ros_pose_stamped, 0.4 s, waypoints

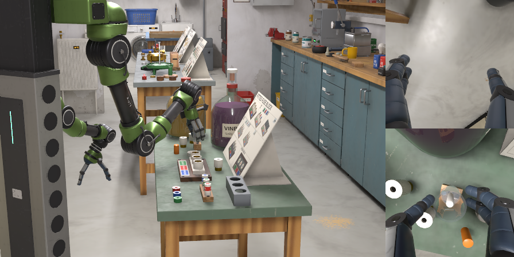R 603 -265 798, 21 -15 -97, -58 -81 0, 51, tips 0 -34 145, 12 34 146, -12 34 146. L 531 275 527, 0 0 -100, -88 48 0, 126, tips 0 75 145, 12 -74 147, -12 -74 147. Base. Camera -1448 -1492 1415, 83 50 -24, 52 -86 -1
right_pose: {position: {x: 0.6025, y: -0.2646, z: 0.7984}, orientation: {x: 0.944, y: -0.302, z: 0.124, w: 0.039}}
right_gripper: {position: 0.0511}
right_thumb: {thumb_x: 0.0000, thumb_y: -0.0344, thumb_z: 0.1453}
right_index: {index_x: 0.0115, index_y: 0.0340, index_z: 0.1465}
right_middle: {middle_x: -0.0115, middle_y: 0.0337, middle_z: 0.1463}
left_pose: {position: {x: 0.5306, y: 0.2752, z: 0.5269}, orientation: {x: -0.509, y: 0.861, z: 0.000, w: 0.000}}
left_gripper: {position: 0.1261}
left_thumb: {thumb_x: 0.0000, thumb_y: 0.0752, thumb_z: 0.1454}
left_index: {index_x: 0.0115, index_y: -0.0741, index_z: 0.1465}
left_middle: {middle_x: -0.0115, middle_y: -0.0741, middle_z: 0.1465}
base: {forward: 0.0000, left: 0.0000, turn_left: 0.000}

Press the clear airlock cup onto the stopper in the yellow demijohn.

right_pose: {position: {x: 0.6030, y: -0.2646, z: 0.7967}, orientation: {x: 0.944, y: -0.303, z: 0.125, w: 0.039}}
right_gripper: {position: 0.0444}
right_thumb: {thumb_x: 0.0000, thumb_y: -0.0304, thumb_z: 0.1453}
right_index: {index_x: 0.0115, index_y: 0.0296, index_z: 0.1465}
right_middle: {middle_x: -0.0115, middle_y: 0.0292, middle_z: 0.1464}
left_pose: {position: {x: 0.5307, y: 0.2751, z: 0.5270}, orientation: {x: -0.509, y: 0.861, z: 0.001, w: 0.000}}
base: {forward: -0.0001, left: 0.0000, turn_left: 0.000}
